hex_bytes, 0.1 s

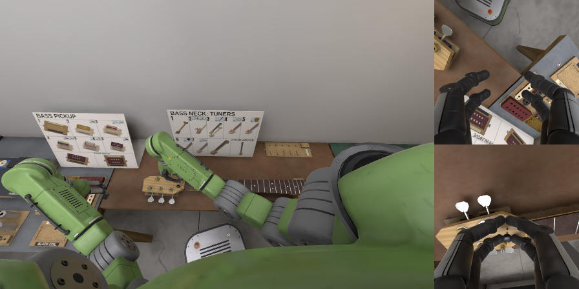R -196 708 277, 0 100 -7, 98 -1 -19, 0, tips 18 -9 145, 18 6 144, -18 14 146, -18 -13 146. L -490 647 156, 0 100 0, -78 0 -63, 55, tips 19 36 147, 18 -36 147, -18 -36 147, -18 35 147. Base. Head -16 57. Camera 786, 0 84 54, 100 0 0

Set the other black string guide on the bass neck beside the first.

8007FE804800800800FF5800800800800800800800800800800800800800800800800800800900800800800800800800800800800800800800800800800800800
